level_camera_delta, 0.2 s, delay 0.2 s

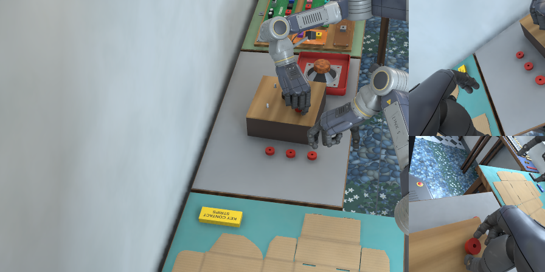R 158 1189 1395, 0 100 -1, 39 0 -92, 17, tips 15 24 124, 15 70 125, 6 44 74, -10 40 66, -22 39 60. L 218 1097 1136, 0 100 0, 99 0 -17, 84, tips 15 3 125, 24 -96 125, 7 -96 125, -10 -40 66, -21 -39 59. Base. Camera 1288, -7 67 74, 100 10 0

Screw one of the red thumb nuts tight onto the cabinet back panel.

R500500501501515500492t500506500i500494499m500500500r500500500l500500500 L500500500500500500501t500500500i500500500m500500500r500500500l500500500 B500500500
